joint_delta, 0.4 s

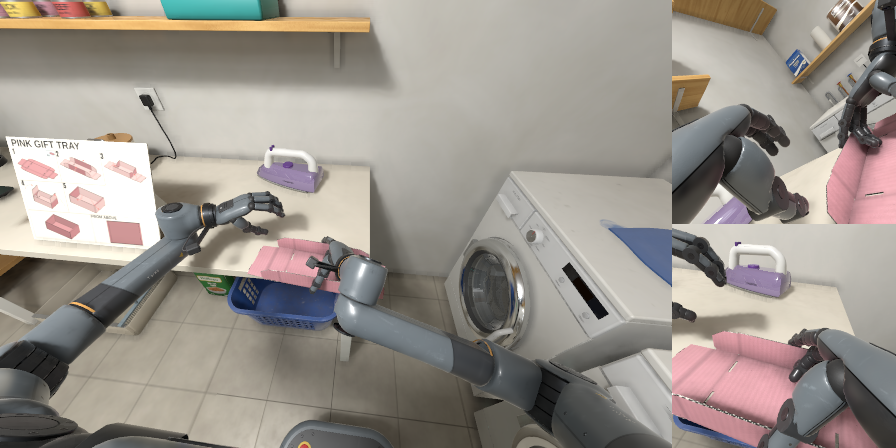R joints 30 29 -63 119 2 -70 99, 485 92 31, 8 53 -85, 99 -11 3, 96, tips 17 -22 118, 31 124 113, 6 81 124, -16 81 121. L joints 12 57 -20 82 -33 56 83, 571 240 97, 32 -65 -69, -31 62 -72, 61, tips 17 -8 124, 27 -86 125, 6 -85 125, -16 -87 121. Torso joints 578. Base. Camera 130 10 537, 71 8 -70, 11 -99 0

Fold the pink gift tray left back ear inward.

R497499500495506504502500t500500500i499498501m500500500r500500501 L535445466482484439488493t500493499i500505500m500503500r500503500 B500500500
